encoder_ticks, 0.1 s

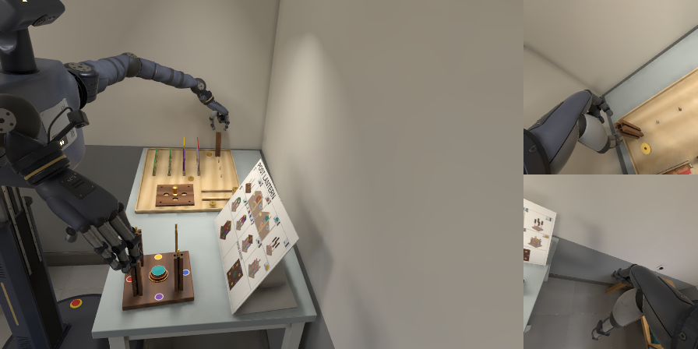R joints 91 95 -59 126 82 -89 45, 399 -420 417, 0 0 -100, 97 -26 0, 96, tips 15 -12 123, 21 106 124, 4 106 125, -13 107 122, -28 104 102. L joints 76 86 -99 60 118 -36 -27, 467 714 159, 0 0 -100, -98 -20 0, 23, tips 15 -21 124, 15 -73 125, 6 -43 74, -10 -40 66, -22 -40 59. Torso joints 765. Base. Camera 614 -836 817, 5 87 -50, 99 1 11
3081,3131,1372,3487,2983,1033,2556,96,15,-12,123,21,106,124,4,106,125,-13,107,122,-28,104,102,2918,3026,926,2728,3387,1642,1736,23,15,-21,124,15,-73,125,6,-43,74,-10,-40,66,-22,-40,59,765,0,0,2048

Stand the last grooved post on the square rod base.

3081,3131,1373,3487,2983,1033,2556,96,15,-12,123,21,106,124,4,106,125,-13,107,122,-28,104,102,2908,3023,923,2727,3399,1652,1730,22,15,-21,124,15,-73,125,6,-43,74,-10,-40,65,-21,-40,59,765,0,0,2048
